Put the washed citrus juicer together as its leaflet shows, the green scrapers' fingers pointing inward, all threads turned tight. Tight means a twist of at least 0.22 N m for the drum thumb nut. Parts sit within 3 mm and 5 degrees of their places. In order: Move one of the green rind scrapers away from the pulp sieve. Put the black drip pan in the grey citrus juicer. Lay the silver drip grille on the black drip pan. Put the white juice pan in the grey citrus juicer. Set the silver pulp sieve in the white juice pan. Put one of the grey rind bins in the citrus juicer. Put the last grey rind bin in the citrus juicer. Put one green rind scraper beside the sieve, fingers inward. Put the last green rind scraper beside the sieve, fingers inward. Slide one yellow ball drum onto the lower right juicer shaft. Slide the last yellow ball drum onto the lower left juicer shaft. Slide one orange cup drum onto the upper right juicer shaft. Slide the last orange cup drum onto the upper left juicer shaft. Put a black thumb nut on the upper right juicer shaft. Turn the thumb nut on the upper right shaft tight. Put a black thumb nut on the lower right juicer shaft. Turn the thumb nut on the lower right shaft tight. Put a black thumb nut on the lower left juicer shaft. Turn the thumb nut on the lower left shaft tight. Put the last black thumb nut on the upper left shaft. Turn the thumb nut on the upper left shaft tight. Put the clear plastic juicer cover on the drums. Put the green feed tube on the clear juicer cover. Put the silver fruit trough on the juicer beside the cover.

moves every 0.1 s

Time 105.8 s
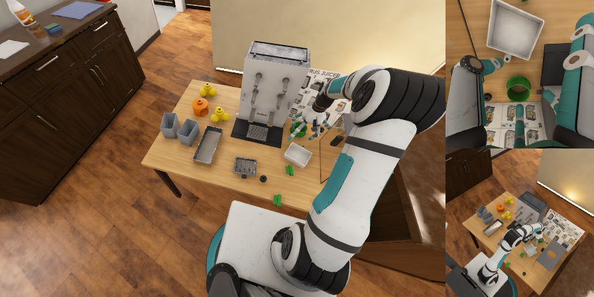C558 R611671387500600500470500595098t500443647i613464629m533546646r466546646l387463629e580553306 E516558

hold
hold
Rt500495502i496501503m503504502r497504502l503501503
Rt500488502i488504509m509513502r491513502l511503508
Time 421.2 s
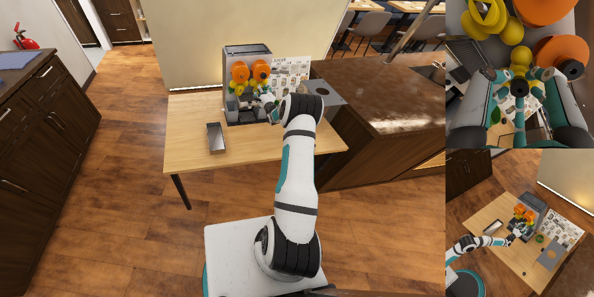C551 R564648482485500599596476515043t500470647i528491647m518524647r483523646l472491647e560579346 E491552

R500498499508500450500
R501499499508500450500
R501499499508500450500
R500499499508501450500
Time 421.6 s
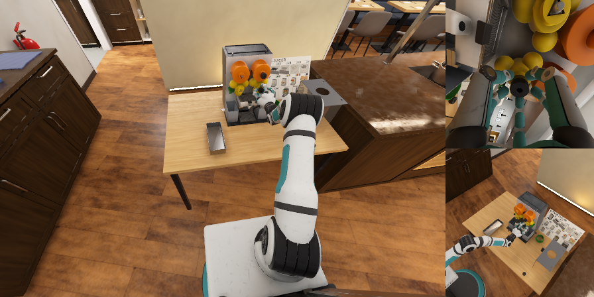C551 R564648482484500599543410506044t500470647i528491647m518524647r482524647l472491647e561579346 E491552

R500499499508501450500
R500499499507500450500
R500499499507500450500
R500498499508500450500
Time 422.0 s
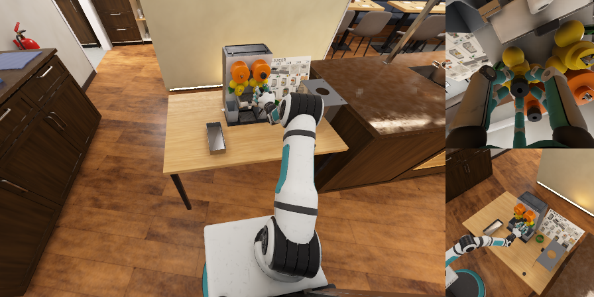C551 R564648482485500599467406495044t500470647i528491647m518524647r482524647l472491647e560579346 E491552

R500499499508500450500
R500499499508500450500
R500499499508500450500
R500498499508501450500
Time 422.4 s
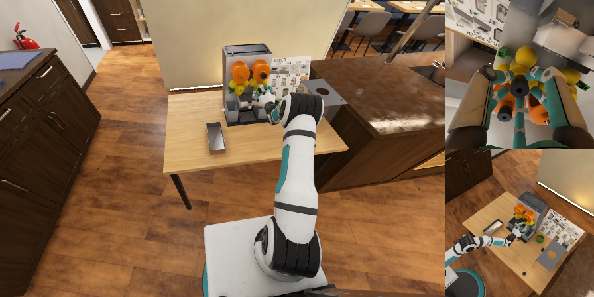C551 R564648482484500599411457486044t500470647i528491647m518524647r482524647l472491647e561579346 E491552

R500499499508501450500
R500499499508500450500
R500499499508500449500
R501499499508500450500
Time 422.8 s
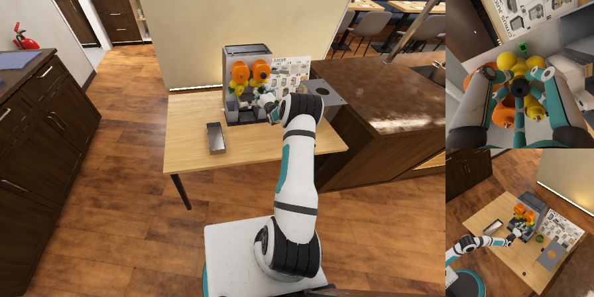C551 R564648482485500599407534486044t500470647i528491647m518524647r482524647l472491647e560579346 E491552

R500499499508500450500
R500498499508500450500
R500498499508501450500
R500499499508501450500
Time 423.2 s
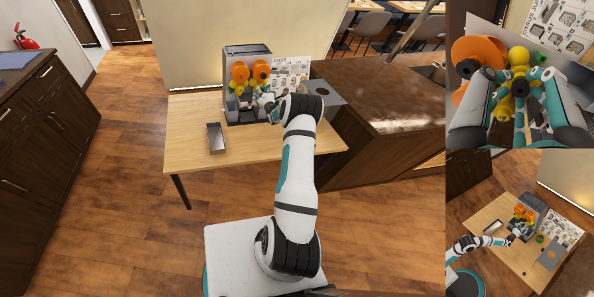C551 R564648482485500599449585492044t500470647i528491647m518524647r482524647l472491647e560579346 E491552

R500499499507500450500
R500499499505500463500
R500499498503500484500
R500499499
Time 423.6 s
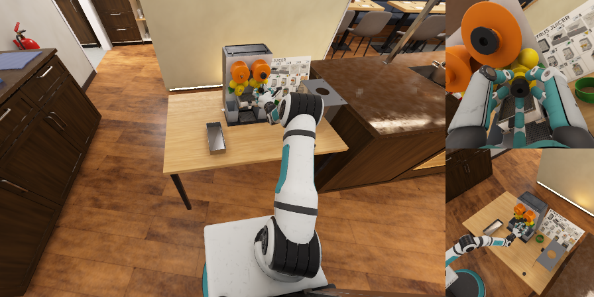C551 R564648482485500599509600501044t500470647i528491647m518524647r482524647l472491647e560579346 E491552

hold
Rt500501500i499500500m499500500r501499500l501500500
Rt500504500i496501500m497497500r503496500l504501500
Rt500506500i495501500m497496500r504495500l505502500
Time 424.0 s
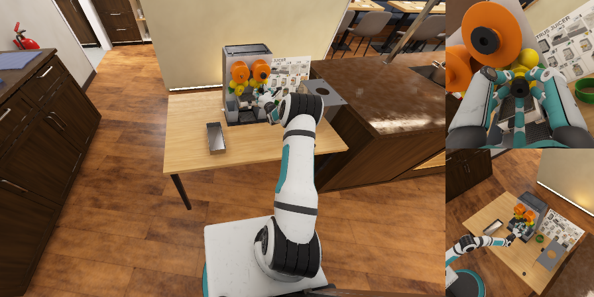C551 R564648482485500599509600502040t500472647i526492647m516523647r484522647l474491647e560579346 E491552

Rt500506500i495502500m497496500r504495500l505502500
Rt500503500i498501500r502498500l502501500
Rt500506497i491503496m494492496r506492496l509503496
Rt500510495i485505493m491487493r509487492l514505493
R500499499498500513500i487504493m492489493
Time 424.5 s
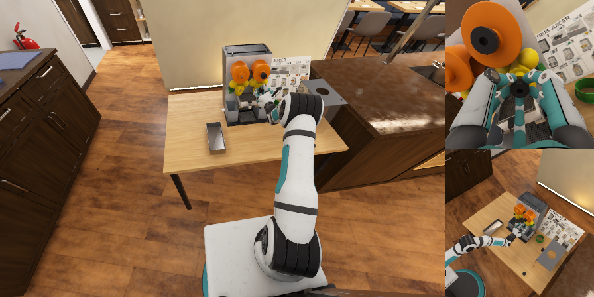C551 R564648482485500599508600502030t500478646i522493646m513519646r486519647l478493646e560579346 E491552

R500499498495500534500i487504494m492489494
R500498498493500547500i487505493m492489493r508488493l513505493
R500498498492500550500t500509496i487506493
R500499498492500551500
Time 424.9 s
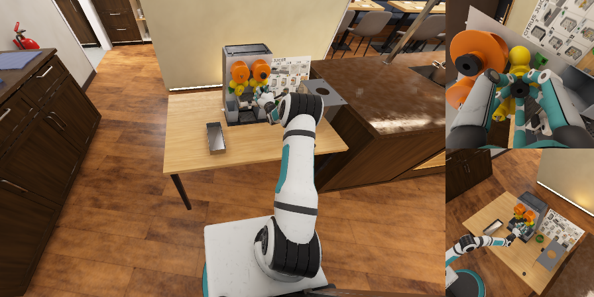C551 R564648482485500599448585492028t500478646i521493646m513518646r487518646l479493646e560579346 E491552

R500499498493500551500
R500499498493500551500
R500499498492499551500
R500498498492499550500t500508496m492490494l512504494
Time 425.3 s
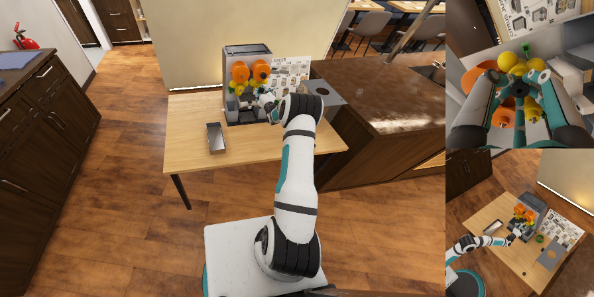C551 R564648482485500599404523485028t500478646i521493646m513518646r487518646l479493646e560579346 E491552

R500498498492500550500
R500498498492500551500
R500498498493500551500i488506493r507488493
R500498498493500551500
